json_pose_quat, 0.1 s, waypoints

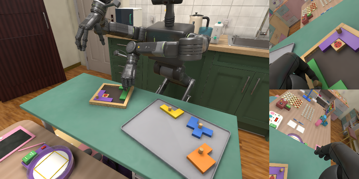R 604 -106 283, 0 0 -100, 100 0 0, 96, tips 15 -12 123, 21 106 124, 4 106 125, -13 107 122, -28 104 102. L 505 0 40, 2 -1 -100, -91 -40 -2, 2, tips 15 -34 124, 16 -58 125, 7 -44 67, -10 -40 60, -20 -38 56. Camera 1000 467 460, -65 -54 -53, -63 77 0
{"right": {"position": [0.604, -0.106, 0.283], "rotation": [0.001, -0.707, -0.707, 0.001], "gripper": 0.096, "thumb": [0.015, -0.012, 0.123], "index": [0.021, 0.106, 0.124], "middle": [0.004, 0.106, 0.125], "ring": [-0.013, 0.107, 0.122], "little": [-0.028, 0.104, 0.102]}, "left": {"position": [0.505, 0.000, 0.040], "rotation": [0.003, -0.838, 0.546, -0.013], "gripper": 0.002, "thumb": [0.015, -0.034, 0.124], "index": [0.016, -0.058, 0.125], "middle": [0.007, -0.044, 0.067], "ring": [-0.010, -0.040, 0.060], "little": [-0.020, -0.038, 0.056]}}

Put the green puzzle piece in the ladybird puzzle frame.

{"right": {"position": [0.603, -0.106, 0.283], "rotation": [0.000, -0.707, -0.707, 0.001]}, "left": {"position": [0.505, 0.000, 0.037], "rotation": [0.002, -0.838, 0.546, -0.009], "gripper": 0.000, "thumb": [0.017, -0.046, 0.120], "index": [0.019, -0.045, 0.120], "middle": [0.006, -0.044, 0.067], "ring": [-0.010, -0.040, 0.059], "little": [-0.020, -0.039, 0.056]}}
